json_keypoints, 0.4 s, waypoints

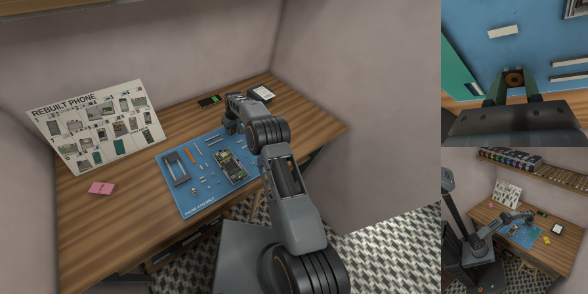R 630 225 30, 0 0 -100, -65 76 0, 33. Base. Head 10 53. Camera 14 179 696, 60 10 -80, 17 -99 0
{"arm": {"points": [630.0, 225.0, 150.5, 647.5, 204.8, 30.5, 612.8, 245.2, 30.4]}, "base": [0.0, 0.0, 0.000], "head": [0.168, 0.920]}

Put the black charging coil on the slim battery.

{"arm": {"points": [599.4, 222.8, 172.7, 617.0, 203.6, 52.8, 583.9, 242.3, 52.5]}}
